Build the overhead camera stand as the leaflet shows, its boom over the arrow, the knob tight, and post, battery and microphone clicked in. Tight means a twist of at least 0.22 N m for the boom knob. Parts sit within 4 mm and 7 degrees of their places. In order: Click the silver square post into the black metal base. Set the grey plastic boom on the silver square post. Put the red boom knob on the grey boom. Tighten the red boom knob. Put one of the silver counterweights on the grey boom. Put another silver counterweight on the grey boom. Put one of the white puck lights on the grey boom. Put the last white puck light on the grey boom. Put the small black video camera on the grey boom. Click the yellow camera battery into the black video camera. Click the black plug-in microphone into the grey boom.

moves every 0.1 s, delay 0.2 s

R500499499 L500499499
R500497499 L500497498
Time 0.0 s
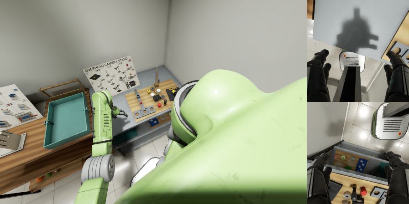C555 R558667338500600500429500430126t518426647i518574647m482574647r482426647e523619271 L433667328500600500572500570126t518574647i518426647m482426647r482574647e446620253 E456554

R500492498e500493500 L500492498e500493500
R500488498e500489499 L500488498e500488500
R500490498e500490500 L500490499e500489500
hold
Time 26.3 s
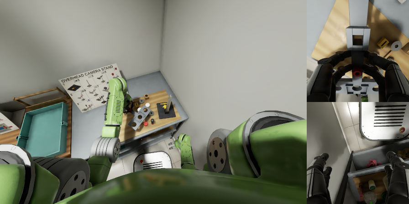C559 R554755285500600500401500487126t518426647i518574647m482574647r482426647e540642229 L452668337500600498557501582021t519518645i518481646m482481645r482518646e449619263 E493559

L519483507501475500500
L520483506501475499500
L520484506501476499500
L520483506502476499500e507494509
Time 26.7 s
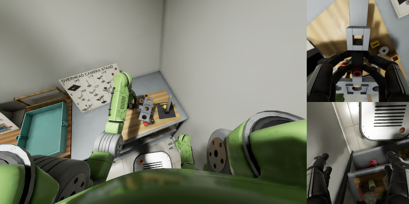C559 R554755285500600500401500487126t518426647i518574647m482574647r482426647e540642229 L460661341500600500522500597021t519518645i518481646m482481645r482518646e451618267 E493559

Re500500501 L520483505502475499500e507489507
L520483505502475499500e508486506
Re500499502 L520484505501475499500e508486507
Re500501501 L520483505502475499500e509488507
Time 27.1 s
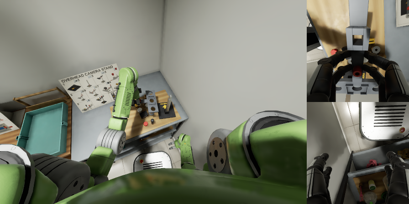C559 R554755285500600500401500487126t518426647i518574647m482574647r482426647e540642229 L468654344500600503486497599021t519518645i518481646m482481645r482518646e454615271 E493559

Re500502499 L520484504502475499500e509489507
Re500502499 L520483504502475498500e509487506
L521484503502475498500e509489508
Re500502500 L521483503502475498500e510488507
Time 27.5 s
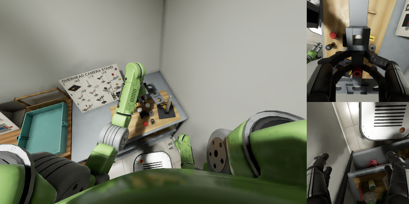C559 R554756285500600500401500487126t518426647i518574647m482574647r482426647e540642229 L478647347499600505447495584021t519518645i518481646m482481645r482518646e458610274 E493559

L520484503502475498500e510489508
L520484503502475498500e510489508
L521485503502475498500e511489507
Re500499502 L521484503502476497500e511488506
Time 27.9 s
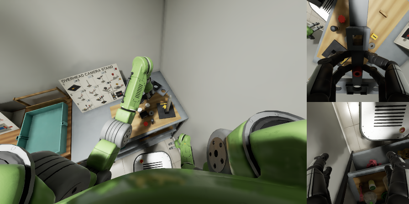C559 R554755285500600500401500487126t518426647i518574647m482574647r482426647e540642229 L486641348499600507422495563021t519518645i518481646m482481645r482518646e462605276 E493559

Re500501501 L521484503502475497500e511489506
Re500502500 L521484502503475498500e512489506
L523485502503476498500e513490507
Re500501500 L528484502502476497500e516487508
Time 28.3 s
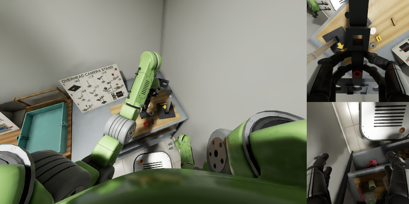C559 R554756285500600500401500487126t518426647i518574647m482574647r482426647e540643229 L495636350499600509405496530021t519518645i518481646m482481645r482518646e467601279 E493559

L532484503502478497500e518487511
L530487503502485498500e518490510
L524491502501492498500e515493509
L513495500e508497505
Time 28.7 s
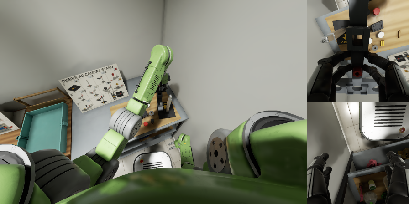C559 R554755285500600500401500487126t518426647i518574647m482574647r482426647e540642229 L508628352498599511400499491021t519517645i518481646m482481645r482518646e473595283 E493559

L503497499e503499501
Lt499467481i501547467m501546469r501455469
L498499498501500500500
hold
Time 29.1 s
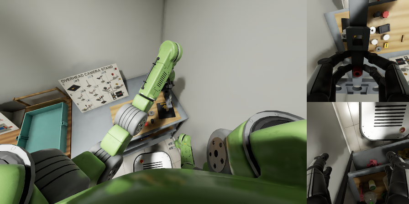C559 R553755285500600500401500487126t518426647i518574647m482574647r482426647e539642228 L515626353499599511401500484021t519517645i518481646m482481645r482518646e477592285 E493559

L501499499
L509498503501500500500
L517498507502500500500
L519500508502501500500
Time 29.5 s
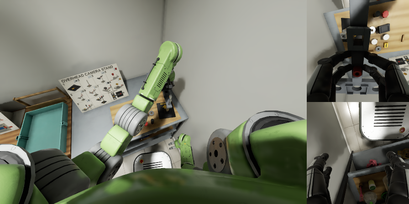C559 R554755285500600500401500487126t518426647i518574647m482574647r482426647e540642228 L515626353498599512401500483021t518518645i518481646m482481645r482518646e477592285 E493559

L516502506502501500500
L509506503
L502509500
L499509498
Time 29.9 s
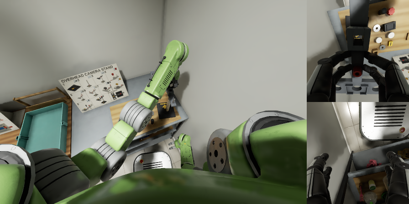C559 R554755285500600500401500487126t518426647i518574647m482574647r482426647e540642228 L521626356498599513401500484021t518518645i518481646m482481645r482518646e482592288 E493559

L499507498
L499505498
L499502499
hold
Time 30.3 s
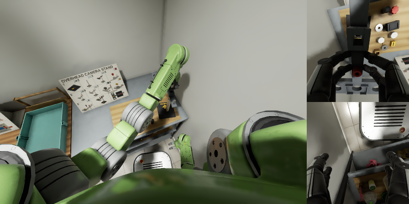C559 R554755285500600500401500487126t518426647i518574647m482574647r482426647e540642228 L523631357498599514401500484021t518518645i518481646m482481645r482518646e483595288 E493559

hold
hold
hold
L498498498
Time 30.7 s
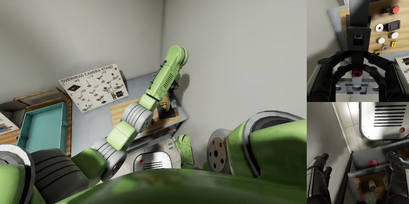C559 R554755285500600500401500487126t518426647i518574647m482574647r482426647e540642228 L523632357498599514401501484021t518518645i518481646m482481645r482518646e482595288 E493559

L497498498
hold
hold
hold
hold
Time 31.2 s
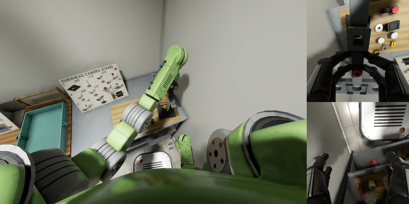C559 R554755285500600500401500487126t518426647i518574647m482574647r482426647e540642228 L523631357498599514401501484021t518518645i518481646m482481645r482518646e482595288 E493559

L499501499
L499502499
L498502499
L498501499
L499501499
L500501500
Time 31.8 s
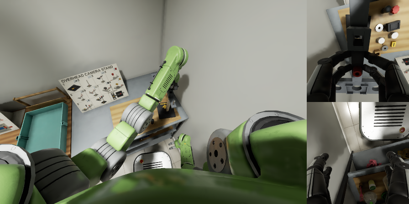C559 R554755285500600500401500487126t518426647i518574647m482574647r482426647e540642228 L523632357498599514401501484021t518518645i518481645m482481645r482518646e482596288 E493559

L500502499
L500502498
L499502497
L499503497
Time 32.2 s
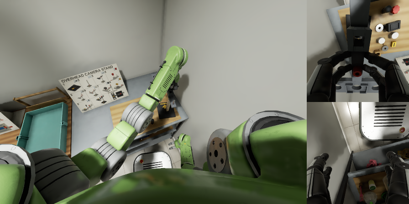C559 R554755285500600500401500487126t518426647i518574647m482574647r482426647e540642229 L523633357499599514401501484021t518518645i518481645m482481645r482518646e482596289 E493559

L499503498
L499498499
L499498498t501467481i501546469
hold
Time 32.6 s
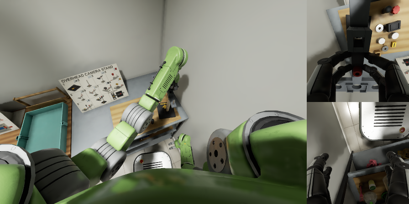C559 R554755285500600500401500487126t518426647i518574647m482574647r482426647e540642228 L523633357499599513401501484020t518518645i518481645m482481645r482518646e482596288 E493559

hold
hold
hold
L499497498
L499495498
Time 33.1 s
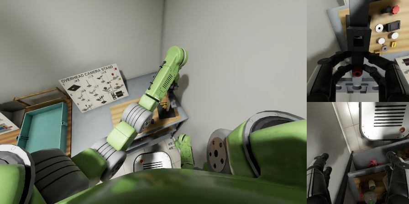C559 R554755285500600500401500487126t518426647i518574647m482574647r482426647e540642228 L523633357499599513401501484021t518518645i518481645m482481645r482518646e482596288 E493559

hold
hold
hold
hold
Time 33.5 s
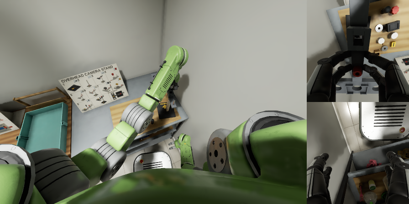C559 R554755285500600500401500487126t518426647i518574647m482574647r482426647e540642228 L523632356498599514401500484021t518518645i518481645m482481645r482518646e482596288 E493559

L500499500501499500500
L501501500501499501500
L500502499
L499502497501500500500
hold
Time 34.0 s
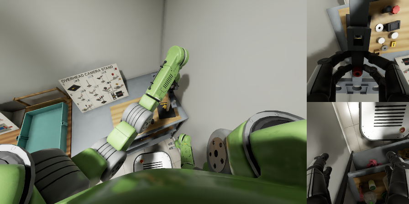C559 R554755285500600500401500487126t518426647i518574647m482574647r482426647e540642228 L523632357498599514401500483021t518518645i518481645m482481645r482518646e483596288 E493559

L500499498
L501499499
L501499500
L500499501
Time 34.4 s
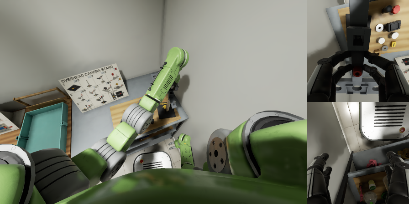C559 R554755285500600500401500487126t518426647i518574647m482574647r482426647e540642228 L523633357498599515401500483021t518518645i518481645m482481645r482518646e483597288 E493559

L499499501
L497499501
L496499501
L496499500i501546469m501546468r501454468
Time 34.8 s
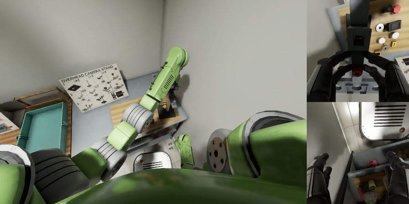C559 R554755285500600500401500487126t518426647i518574647m482574647r482426647e540642229 L524633357498599515401500484021t518518645i518481645m482481645r482518646e483596289 E493559

L497500498
hold
L499499497
L500500498
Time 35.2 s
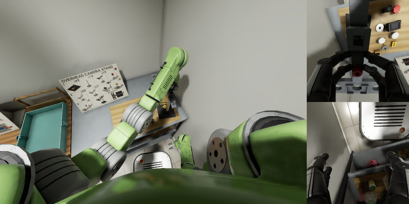C559 R553755285500600500401500487126t518426647i518574647m482574647r482426647e540642229 L523633357498599515401500483021t519518645i518481645m482481645r482518646e482597288 E493559

L500501499
L499502500
L499502499
L499503499
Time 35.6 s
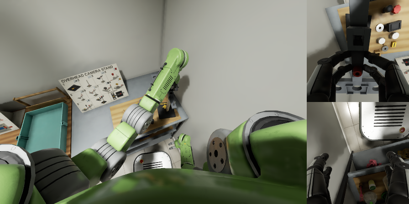C559 R554755285500600500401500487126t518426647i518574647m482574647r482426647e540642228 L523634357498599515401500483021t518518645i518481645m482481645r482518646e483597288 E493559

L499504499
L499504499
L499504499
L499504499
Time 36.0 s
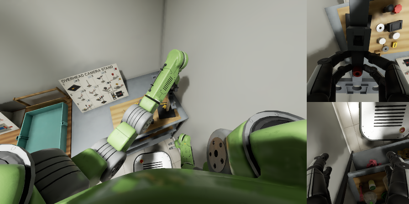C559 R554755285500600500401500487126t518426647i518574647m482574647r482426647e540642228 L523636357498599515401500483021t518518645i518481645m482481645r482518646e482598288 E493559

L499504499
L499504499
L499504499
L499504499
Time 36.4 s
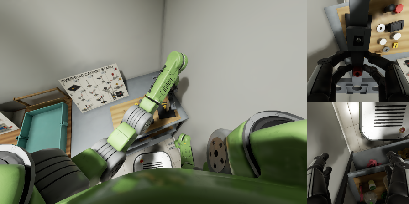C559 R554755285500600500401500487126t518426647i518574647m482574647r482426647e540642228 L523638357498599515401500483021t518518645i518481645m482481645r482518646e482600288 E493559

L499504499i501546469m501546468r501454468
L499504499i501546469m501546468r501454468
L499503499i501546469m501546468r501454468
Li501546469m501546468r501454468
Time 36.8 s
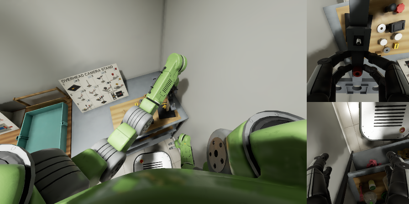C559 R554755285500600500401500487126t518426647i518574647m482574647r482426647e540642228 L523640357498599515401500483021t518518645i518481645m482481645r482518646e482601288 E493559

L498501499i501546469m501546468r501454468
Lt499467482i501546470m501546469r501454468
L499501499i501546470m501546469r501454468
Lt500475488i501537480m501537479r501463479
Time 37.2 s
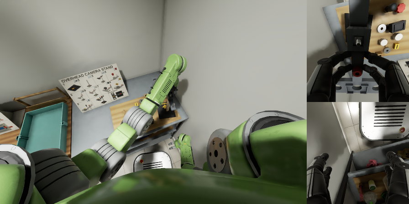C559 R554755285500600500401500487126t518426647i518574647m482574647r482426647e540642229 L523641357498599515401500483021t518518645i518481645m482481645r482518646e482602288 E493559

L498500499t501491497i500514495m500514495r500486495
L498498499t501500500i500500501m500500501r500500501
Lt500501500i500499500m500499500r500501500
Lt500502500i500499500m500499500r500501500
Lt500502499i500499499m500499499r500501499
L499499499500500500500t500506500i500495500m500495500r500506500
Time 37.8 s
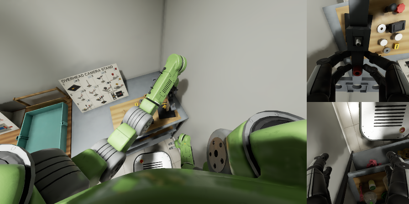C559 R554755285500600500401500487126t518426647i518574647m482574647r482426647e540642229 L523641357498599515401500483026t518520646i518478646m482478646r482520647e482601287 E493559

Lt500506501i500494500m500494500r500508500
Lt500505501r500506500
hold
hold
L499489499t500499500i500501500m500502500r500499500
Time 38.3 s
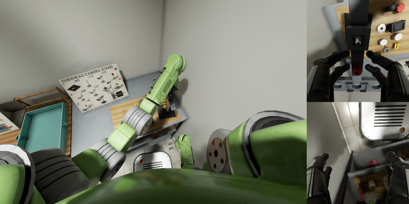C559 R554755285500600500401500487126t518426647i518574647m482574647r482426647e540642228 L523641357497599515401500483037t519526646i518473646m482473646r482527647e482601287 E493559

L498480498t500497499i500504499m500505499r500495499
L490477497500498499500t500499500i500501500m500501500r500499500
L479482494499494499500t500496499i500505499m500505499r500494499
L465492489498486498500t500501501i500500501m500499501r500501501
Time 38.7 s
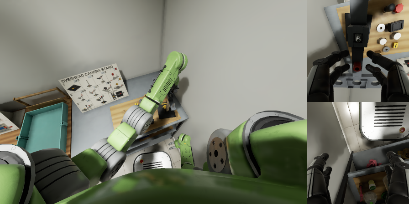C559 R554755285500600500401500487126t518426647i518574647m482574647r482426647e540642228 L523637357498599515401500483037t519526646i518473646m482474646r482526646e482599288 E493559

L457505483497479497500
Re499500500 L457519478496474497500i500498501e473515479
L463529475496473497500e475518475
Re500500500 L470536472496472498500r500501500e479527476
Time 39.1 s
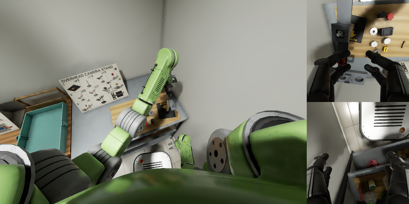C559 R554755285500600500401500487126t518426647i518574647m482574647r482426647e540642228 L510633353499599513406503465034t519525647i518475646m482475646r482525647e474601284 E493559

Re500499500 L476540471496472498500e482532476
L479541469495472498500
L481541468495473498500
L482540466496475499500
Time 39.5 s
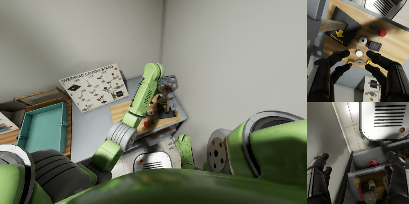C559 R554755285500600500401500487126t518426647i518574647m482574647r482426647e540642229 L498648342499600507428504431036t519526647i518474646m482474647r482526647e465612273 E493559

L482539466497479500500
L482538466498488500500
L483536468
L486529474
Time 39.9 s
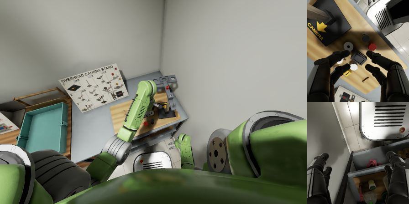C559 R554755285500600500401500487126t518426647i518574647m482574647r482426647e540642229 L490665328500600502457501410036t519526647i518474646m482474647r482526647e458625261 E493559

L490522481
L495512490
hold
hold
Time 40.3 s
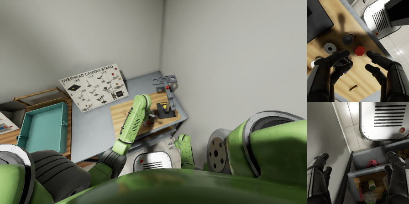C559 R554755285500600500401500487126t518426647i518574647m482574647r482426647e540642229 L484678318500600501460501408036t519526647i518474646m482474647r482526647e452633249 E493559

hold
hold
L500500500
hold
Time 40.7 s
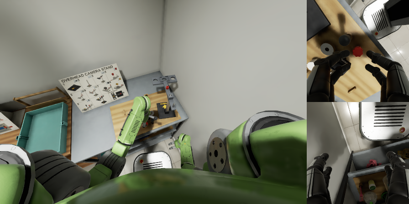C559 R554755285500600500401500487126t518426647i518574647m482574647r482426647e540642229 L483679317500600501460500408036t519526647i518474646m482474647r482526647e452633248 E493559

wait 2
L500509499t500495500i500504500m500504500r500495500
L501519498t500491498i500511497m500512497r500488497
L501524498500499500500t500498500i500502500m500502500r500498500
L500524499t500496499i500505499m500505499r500494499
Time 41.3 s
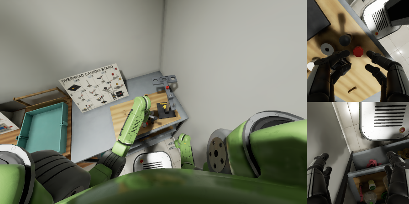C559 R554755285500600500401500487126t518426647i518574647m482574647r482426647e540642229 L483680317500600500460500408035t519525647i518475646m482475647r482525647e452634248 E493559

L499521499t500502501i500498502m500497501r500503501
L500515499i500499501
L500508499500500499500
hold
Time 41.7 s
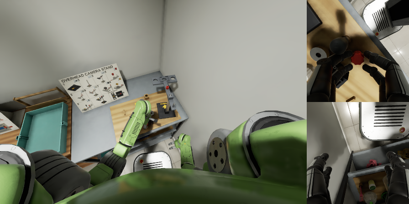C559 R554755285500600500401500487126t518426647i518574647m482574647r482426647e540642229 L484690317499600500461500408023t519520646i518480646m482481646r482519646e452637247 E493559

hold
hold
Lt500494500i500506500m500505500r500495500
Lt500489500i500511500m500510500r500489500
Lt500497499i500504499m500504499r500496499
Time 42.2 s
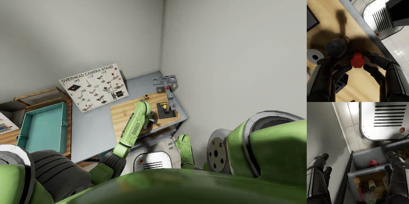C559 R554755285500600500401500487126t518426647i518574647m482574647r482426647e540642229 L484692317500600500461500408026t519521647i518479647m482479646r482521646e451637247 E493559

Lt500495498i500508497m500509497r500491497
Lt500492496i500513494m500514494r500486494
L500500499t500490496i500514494m500515494r500485494
hold
